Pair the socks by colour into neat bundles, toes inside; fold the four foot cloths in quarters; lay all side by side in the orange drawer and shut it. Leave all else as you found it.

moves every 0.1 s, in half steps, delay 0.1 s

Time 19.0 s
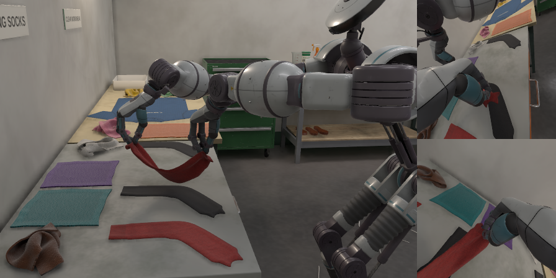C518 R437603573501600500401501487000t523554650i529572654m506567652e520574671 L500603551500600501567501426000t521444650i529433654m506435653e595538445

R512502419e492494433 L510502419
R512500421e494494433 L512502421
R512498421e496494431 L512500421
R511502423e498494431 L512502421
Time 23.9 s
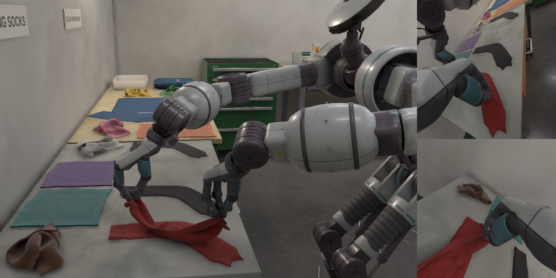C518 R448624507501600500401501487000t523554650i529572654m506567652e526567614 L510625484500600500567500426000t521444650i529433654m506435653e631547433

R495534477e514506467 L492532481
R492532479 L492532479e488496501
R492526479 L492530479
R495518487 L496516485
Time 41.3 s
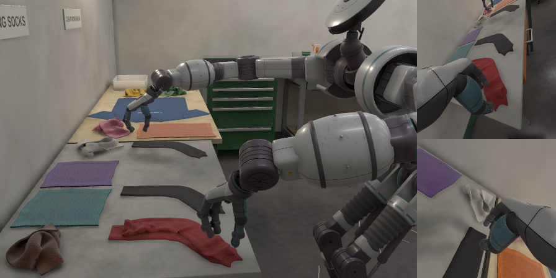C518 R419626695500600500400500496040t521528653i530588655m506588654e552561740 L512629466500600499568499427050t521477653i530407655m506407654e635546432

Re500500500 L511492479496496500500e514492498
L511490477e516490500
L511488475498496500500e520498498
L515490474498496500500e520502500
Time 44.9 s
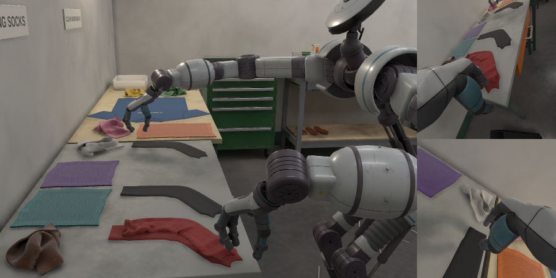C518 R420626695500600500400500496040t521528653i530588655m506588654e552560740 L523630456501600501574499432050t521477653i530407655m506407654e650579435

L481500526500506500500e477518505
L481498524500506502500e479512504
L483498524e481512504
L483496522500504500500e481512504
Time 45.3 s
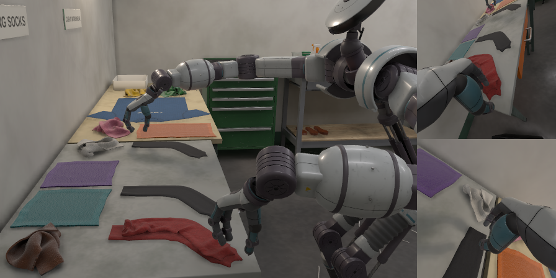C518 R419626695500600500400500496040t521528653i530588655m506588654e551560740 L519630462501600500571500430050t521477653i530407655m506407654e645583436

L483496520500504500500e481510504
L486496518500504500500e481508504
L486496518500504502500e483508504
L488498517e486506502
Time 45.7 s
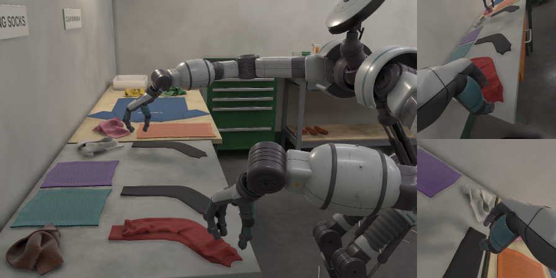C518 R419626695500600500400500496040t521528653i530588655m506588654e552560740 L515629466500600500569500427050t521477653i530407655m506407654e641585437

L490498513500502500500e488506503
L491496511500502500500e488504503
L493496509500502500500e492500501
L495498507500502500500
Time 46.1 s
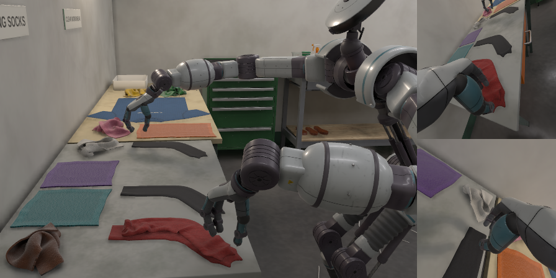C518 R419626695500600500400500496040t521528653i530588655m506588654e552560740 L513629468500600500568500426050t521477653i530407655m506407654e639585437

L495500505
hold
hold
hold
L495508507502500502500
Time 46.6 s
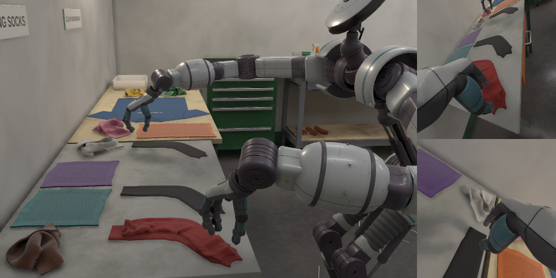C518 R420626695500600500400500496040t521528653i530588655m506588654e552560740 L513629469500600500567500426050t521477653i530407655m506407654e638586437

L488518513
L486526512504502502500
L489526509
L493526507502500502500
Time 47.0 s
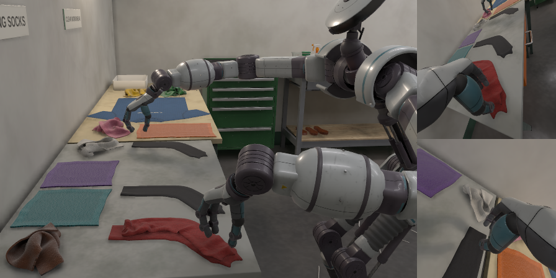C518 R419626695500600500400500496040t521528653i530588655m506588654e552560740 L510633471499600502567502425050t521477653i530407655m506407654e636590439

L495526507
L498526504
L498528500
L498528500
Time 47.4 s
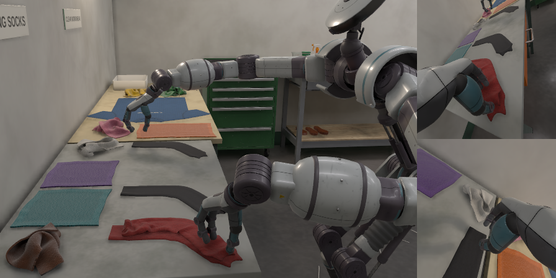C518 R420626695500600500400500496040t521528653i530588655m506588654e552560740 L509639472498600502567503426050t521477653i530407655m506407654e636593440

L500526500t500499500i500502500m500501500
L500516504t501500500i500501500m500500501
L497506506t501495499i500503499m500501500
L495506505t500499500i500501500
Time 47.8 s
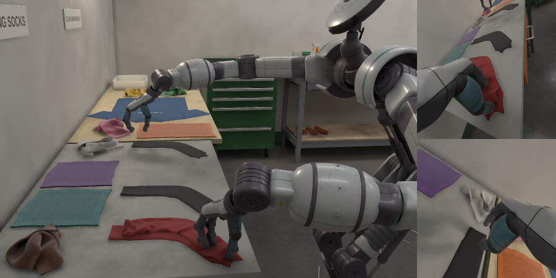C518 R420626695500600500400500496040t521528653i530588655m506588654e552560740 L509642473498600502567503426047t521476653i530409654m506408654e636594440

L495504505t500496500i500504500m500504500
L495504505500500500500t500494501i500506501m500506501
L495504505t500490500i500505500m500509500
L496504503t500490500i500504500m500506500
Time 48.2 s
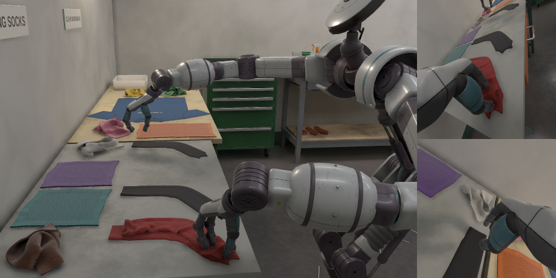C518 R420626696500600500400500496040t521528653i530588655m506588654e552560740 L508642474498600502567503426035t521470653i530415655m506414654e635595441

L498506504t500496500i500505500m500505500
L498504504t500497500m500504500
L498504504t500497500i500505500m500504500
L498506504t500496500i500505500m500504500
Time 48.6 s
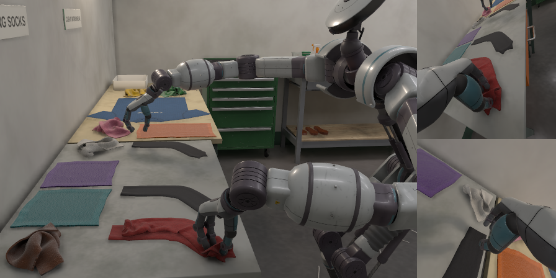C518 R420626696500600500400500496040t521528653i530588655m506588654e552560740 L507642475498600503567504426024t521465653i530419655m506420654e634596441

L498504504t500495500i500505500m500504500
L498504502t500495500i500505500m500504500
L498506502t500495500i500505500m500504500
L498506502t500495500i500506500m500504501
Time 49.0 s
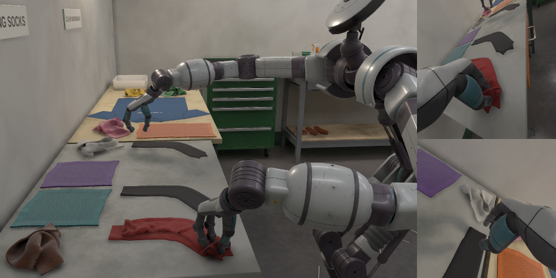C518 R420626696500600500400500496040t521528653i530588655m506588654e552560740 L507642475497600503567504426014t521459653i530425655m506425654e633596442

Lt500495500m500504501
L500506500t501492497i500506498m500502499
L500506500t502483494i500512495m500505497
Lt503476491i500516494m501508497
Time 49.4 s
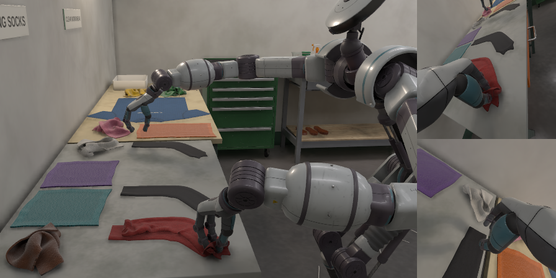C518 R420626696500600500400500496040t521528653i530588655m506588654e552560740 L506642476497600503567504426002t522453652i530430654m506429653e633596442

L500504502
hold
L500504502i499515494
hold
Lt502478492m500505497
hold
